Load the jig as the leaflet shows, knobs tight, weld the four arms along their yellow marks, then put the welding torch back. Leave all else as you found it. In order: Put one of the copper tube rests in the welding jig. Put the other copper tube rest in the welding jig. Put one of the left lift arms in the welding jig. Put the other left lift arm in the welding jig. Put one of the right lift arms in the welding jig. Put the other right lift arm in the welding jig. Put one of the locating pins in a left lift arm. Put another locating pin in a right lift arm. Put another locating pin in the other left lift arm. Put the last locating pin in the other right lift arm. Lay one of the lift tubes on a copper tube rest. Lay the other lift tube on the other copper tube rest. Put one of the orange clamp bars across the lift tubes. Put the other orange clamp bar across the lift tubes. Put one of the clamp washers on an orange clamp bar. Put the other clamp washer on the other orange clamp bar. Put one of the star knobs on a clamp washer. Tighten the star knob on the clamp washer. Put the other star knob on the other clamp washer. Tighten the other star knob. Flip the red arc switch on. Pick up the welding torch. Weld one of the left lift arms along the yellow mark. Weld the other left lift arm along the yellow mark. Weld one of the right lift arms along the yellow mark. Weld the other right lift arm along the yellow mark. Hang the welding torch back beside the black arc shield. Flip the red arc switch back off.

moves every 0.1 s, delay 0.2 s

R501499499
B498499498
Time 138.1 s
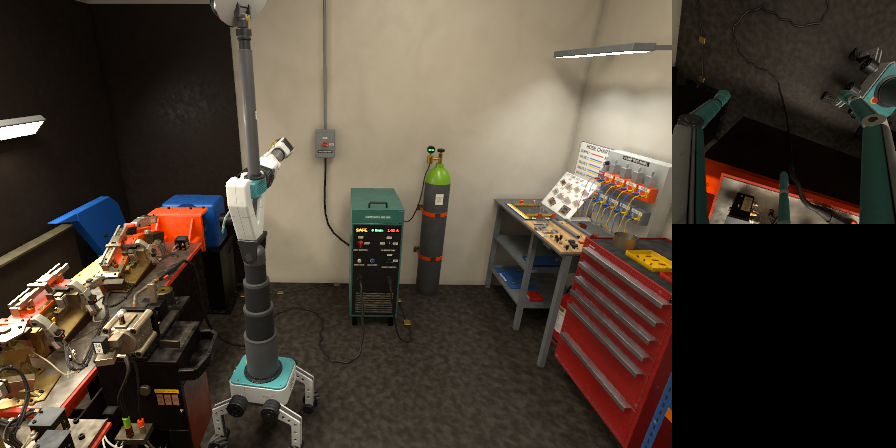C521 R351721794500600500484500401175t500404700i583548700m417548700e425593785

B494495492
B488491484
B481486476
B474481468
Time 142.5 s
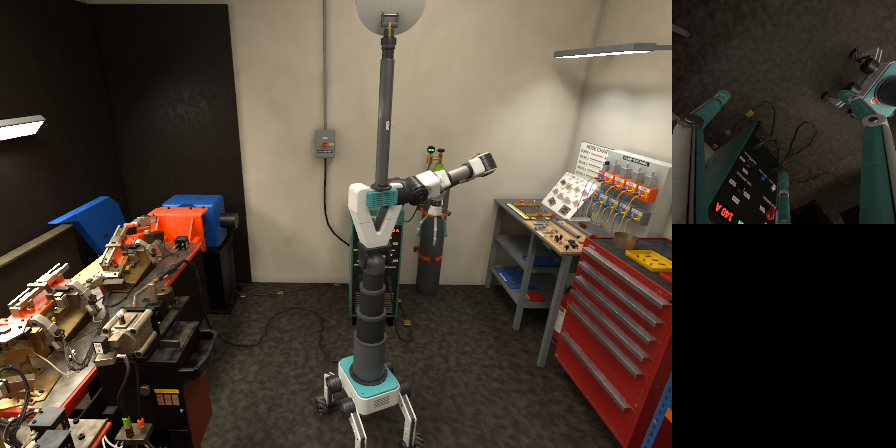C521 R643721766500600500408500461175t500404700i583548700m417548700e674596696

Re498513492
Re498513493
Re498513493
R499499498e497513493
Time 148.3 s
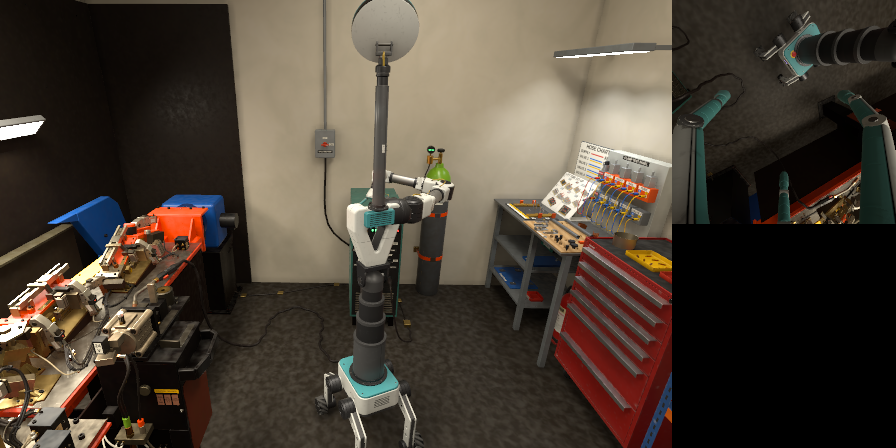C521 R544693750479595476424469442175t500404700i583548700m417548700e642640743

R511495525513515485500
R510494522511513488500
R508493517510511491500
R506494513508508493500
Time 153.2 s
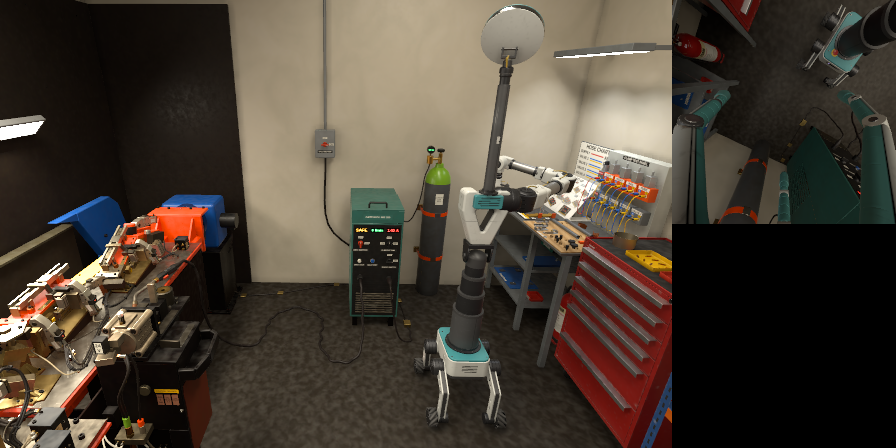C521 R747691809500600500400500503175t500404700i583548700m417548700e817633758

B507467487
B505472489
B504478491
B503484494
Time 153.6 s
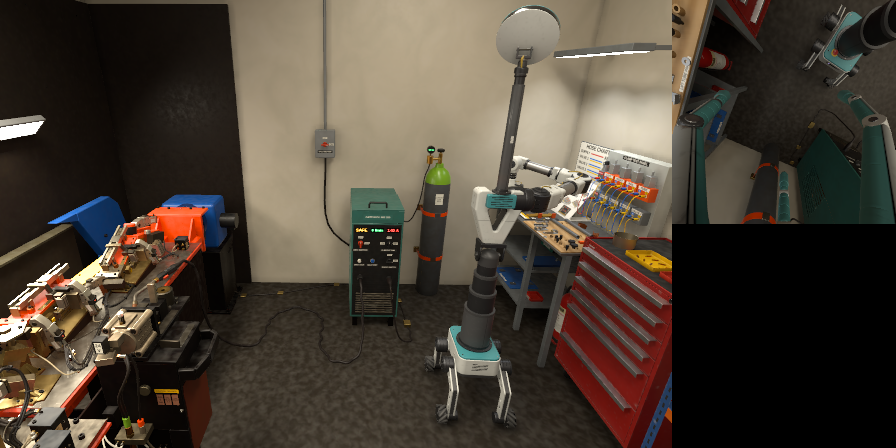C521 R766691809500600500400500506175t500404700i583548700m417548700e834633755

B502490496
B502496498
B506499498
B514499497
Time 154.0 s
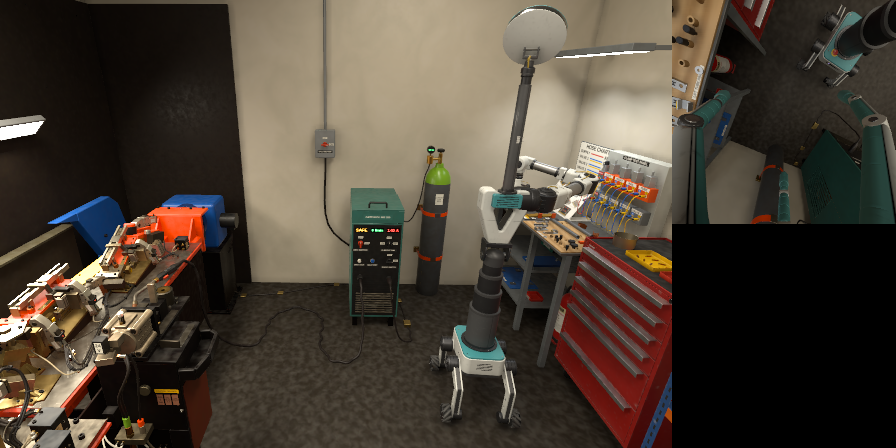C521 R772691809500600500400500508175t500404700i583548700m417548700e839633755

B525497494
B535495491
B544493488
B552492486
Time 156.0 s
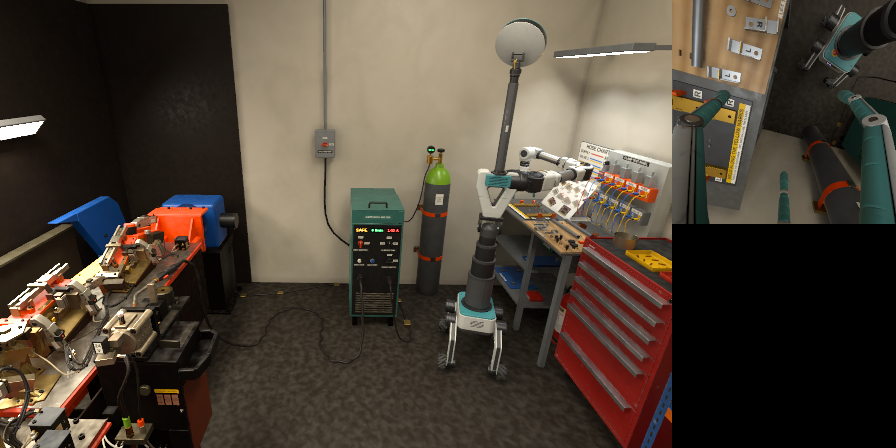C521 R821691892500600500403500526175t500404700i583548700m417548700e877633825

hold
hold
hold
hold
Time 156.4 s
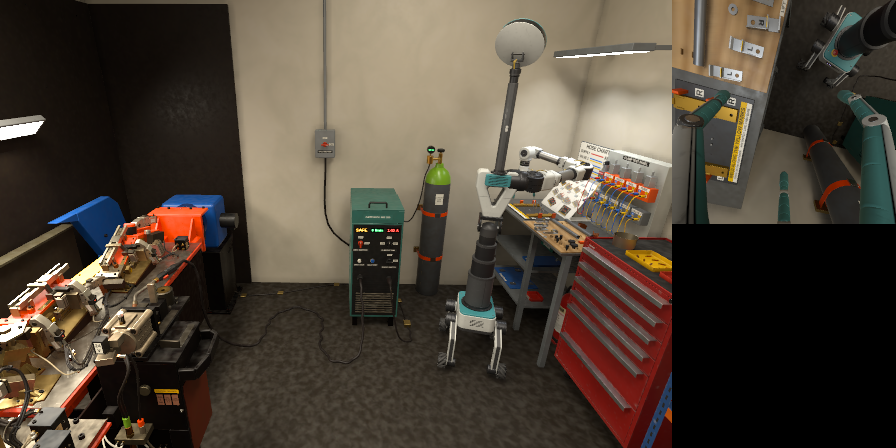C521 R821691892500600500404500526175t500404700i583548700m417548700e877633826

hold
B502501498
B508503489
B517506474
B528510459
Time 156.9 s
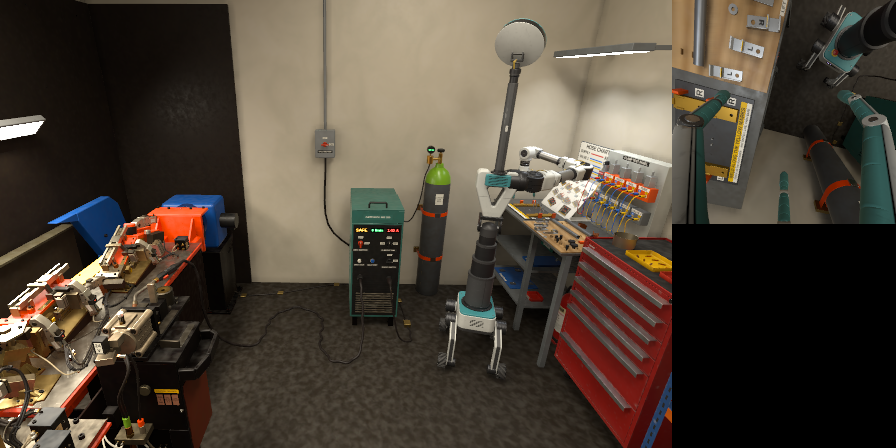C521 R821691892500600500404500527175t500404700i583548700m417548700e877633825

B537513446
B545515436
B550517428
B553517424
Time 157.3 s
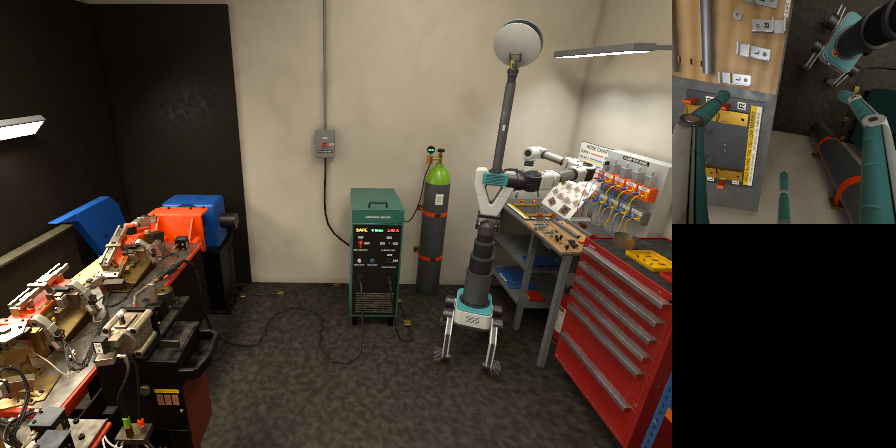C521 R832691894500600500408500539175t500404700i583548700m417548700e879633820

B552517424
B550515428
B545514435
B538512445
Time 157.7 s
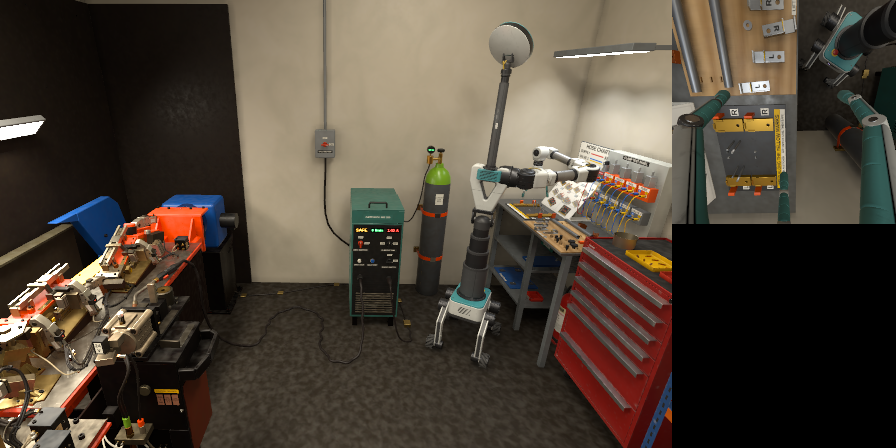C521 R850691894500600500418500558175t500404700i583548700m417548700e880633811

B529510458
B519507473
B508504487
B504506489
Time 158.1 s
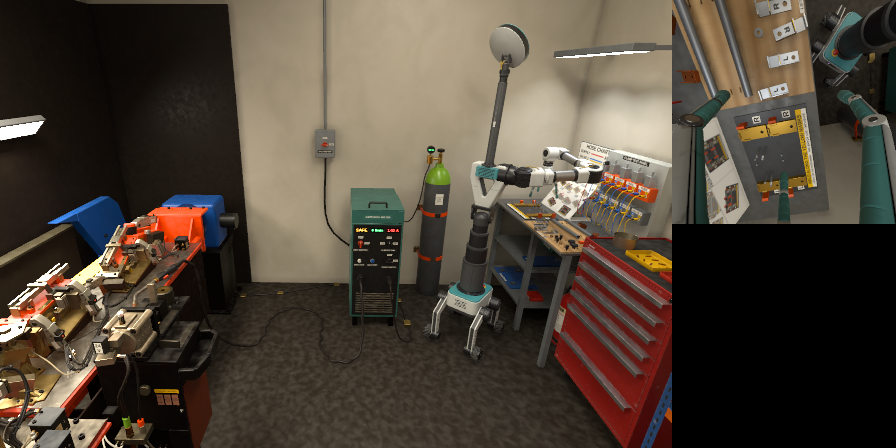C521 R862691892500600500427500568175t500404700i583548700m417548700e880633806

B507514479
B515526463
B521536449
B526543437
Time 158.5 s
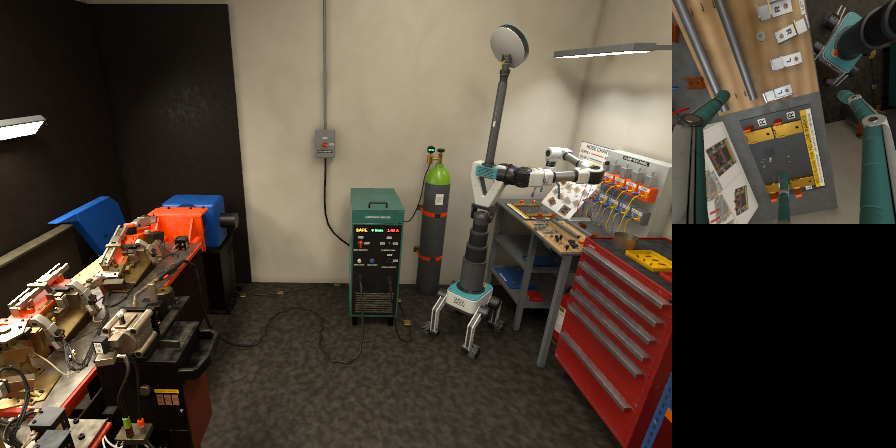C521 R865691889500600501431499573175t500404700i583548700m417548700e876633804

B529547429
B531548425
B532548426
B530545430
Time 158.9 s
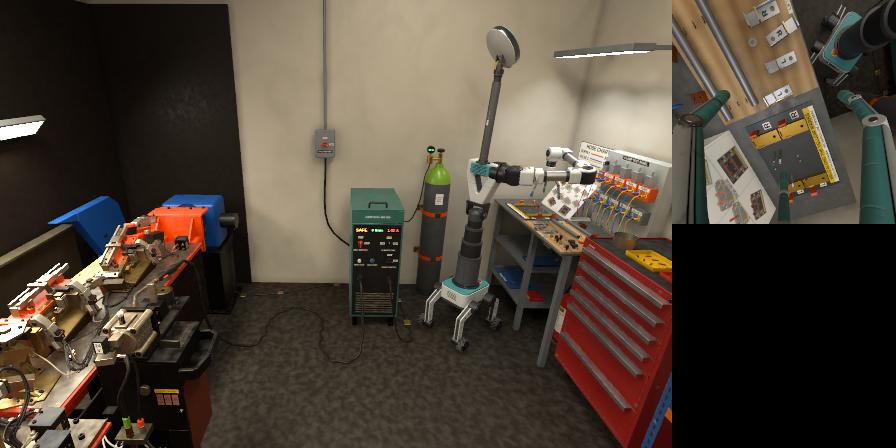C521 R864691889500600500446500584175t500404700i583548700m417548700e860633802

B526540437
B521533448
B515525462
B509514478
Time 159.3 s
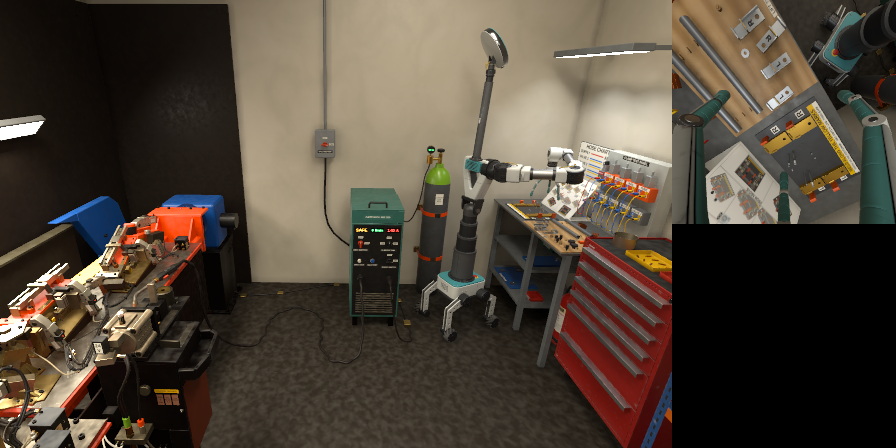C521 R865691886500600500463500593175t500404700i583548700m417548700e844633800

hold
hold
hold
hold
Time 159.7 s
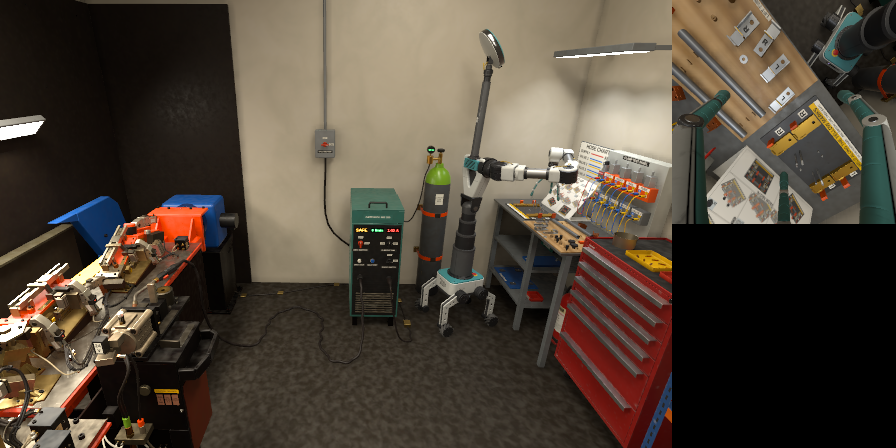C521 R866691885500600500468500595175t500404700i583548700m417548700e841633799

hold
hold
hold
hold
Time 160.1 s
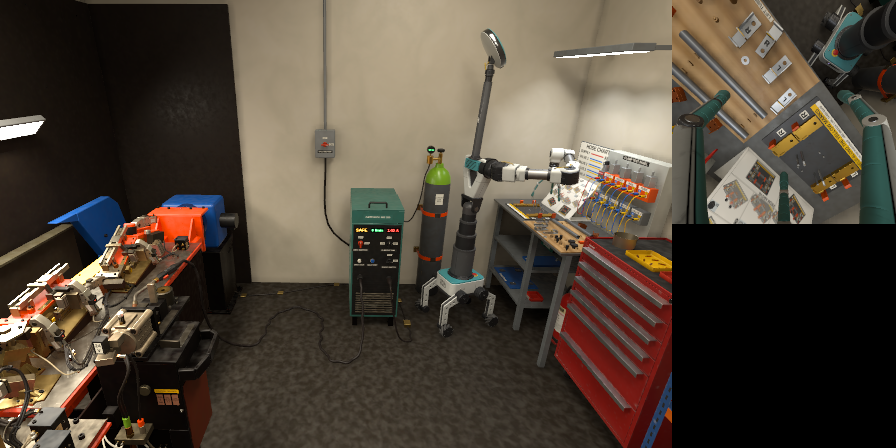C521 R866691884500600501468500595175t500404700i583548700m417548700e842633800

hold
hold
R498494477500509498500
R497489454500518497500
R495484433501526496500
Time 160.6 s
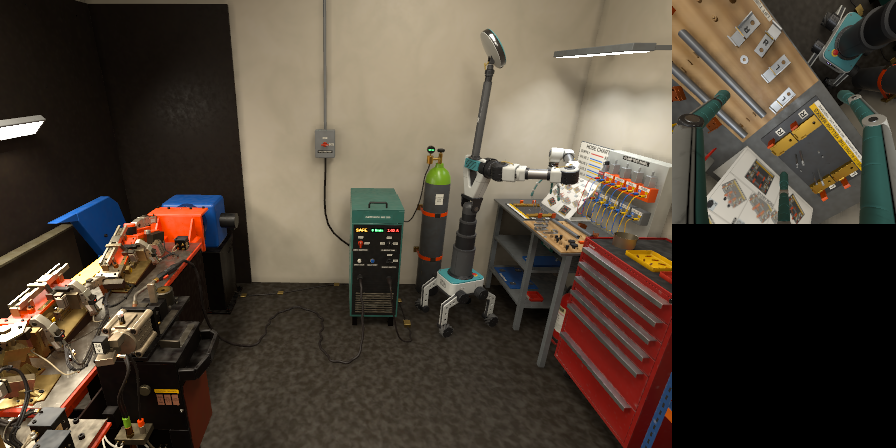C521 R866691884500600500468500595175t500404700i583548700m417548700e841633799

R494482425501528496500
R495483424501529496500
R496482425501529496500
R495482425502529496500
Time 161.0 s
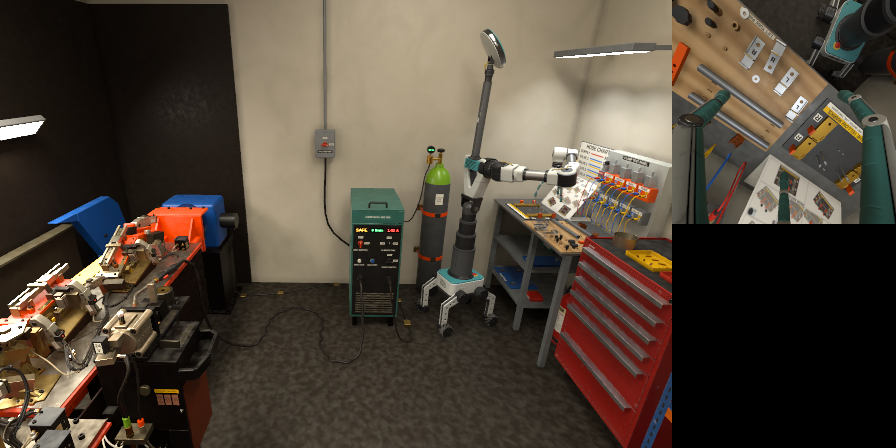C521 R865687864505600501494499600175t500404700i583548700m417548700e825635783

R495482425502529496500
R495483424502529496500
R495484428502528496500
R496488448501521497500
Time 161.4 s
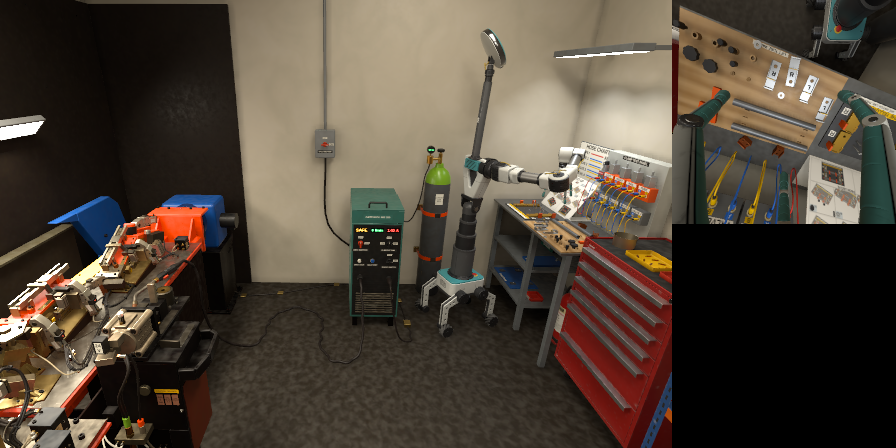C521 R865681840509600501526496597175t500404700i583548700m417548700e806638770

R496492471
hold
hold
hold
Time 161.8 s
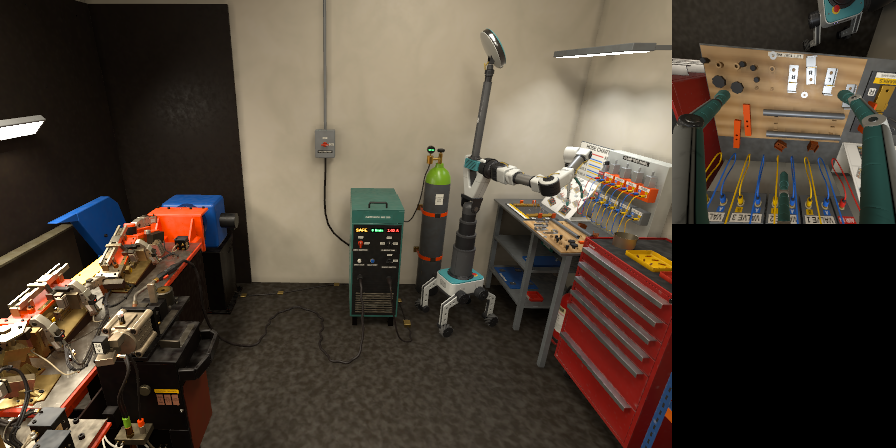C521 R864678824513599501545493589175t500404700i583548700m417548700e797640766

hold
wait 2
R500498502
hold
hold
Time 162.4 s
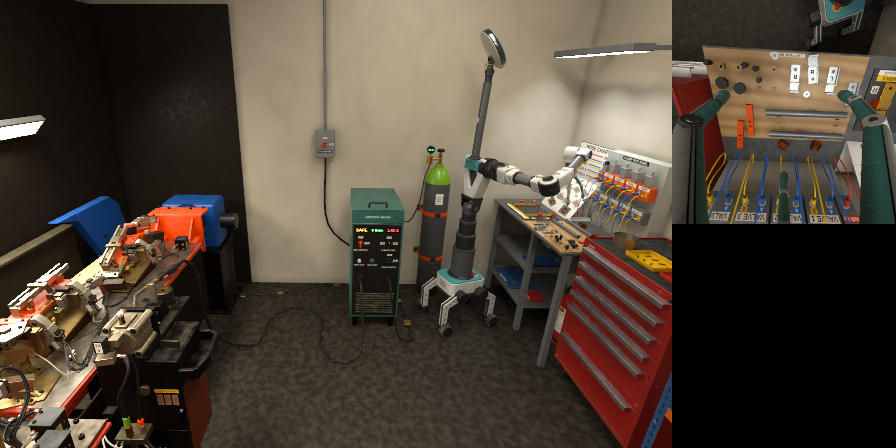C521 R864678823513599500546494588175t500404700i583548700m417548700e796640766

hold
hold
B500500501
B504501511
B509503529
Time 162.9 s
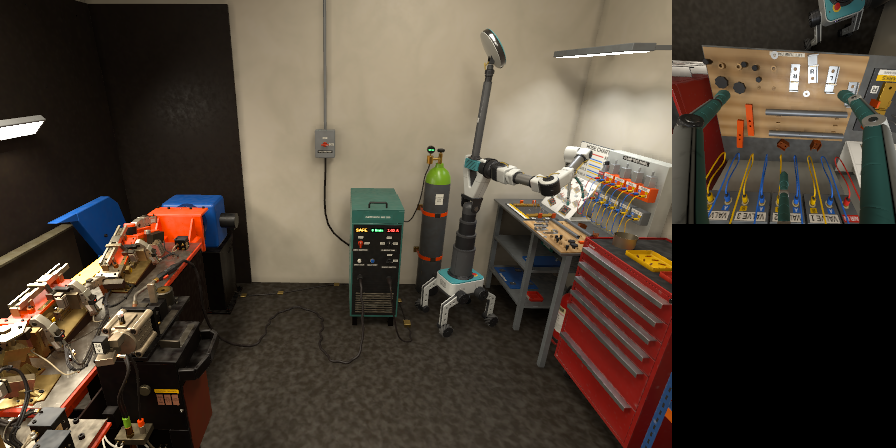C521 R864678823513599500546494588175t500404700i583548700m417548700e797640766

B514505544
B516505549
B514504541
B508502524
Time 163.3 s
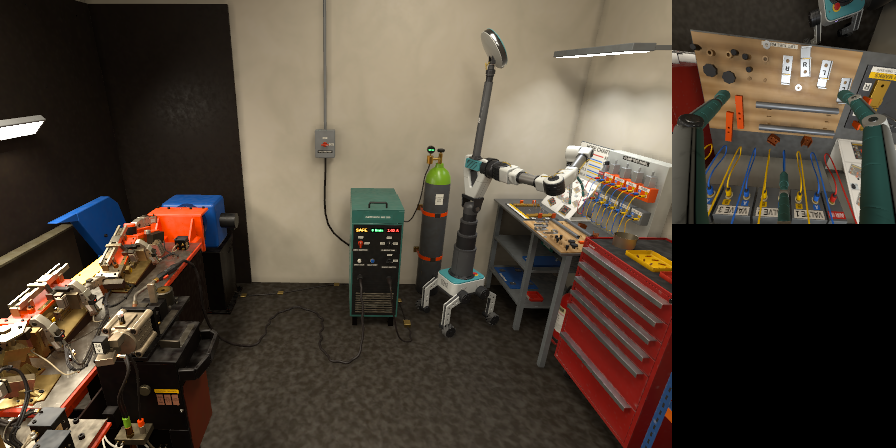C521 R874678837513599502538494592175t500404700i583548700m417548700e815640776

hold
hold
hold
hold
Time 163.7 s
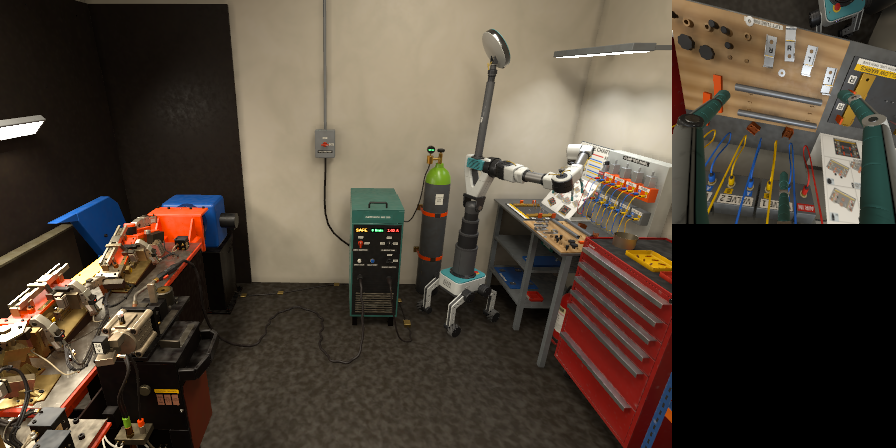C521 R880678847513599502533494594175t500404700i583548700m417548700e822640780

hold
hold
R501518509499499497500t500501500i499500500m501500500
R505538518497497494500t500507500i494497500m506497500
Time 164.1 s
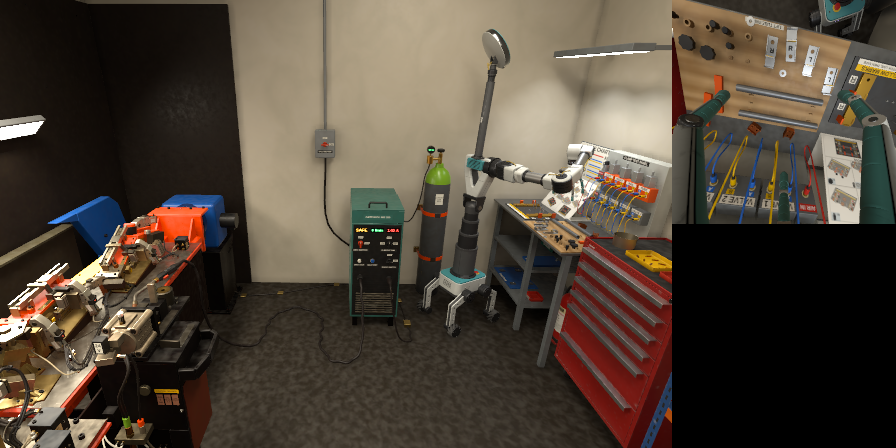C521 R880678847512599502533494594175t500404700i583548700m417548700e822640780

R507556525496496491500t500512500i490494500m510494500
R508561528496495490500t500511500i490494500m510494500
R508563528496495490500t500511500i491494500m509494500
R508563527496495490500t500511500i491494500m510494500
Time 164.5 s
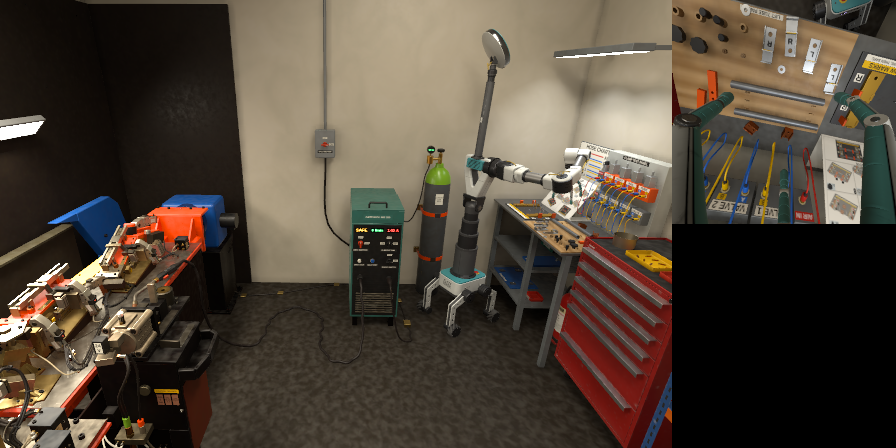C521 R883690852518598499530495595159t500414700i574543700m426543700e823640781

R508563527496495490500t500511500i491495500m509495500
R510561527496495490500t500511500i490495500m510495500
R517553524495495490500t500511500i490495500m510495500
R527543520495495490500t500511500i490494500m510494500
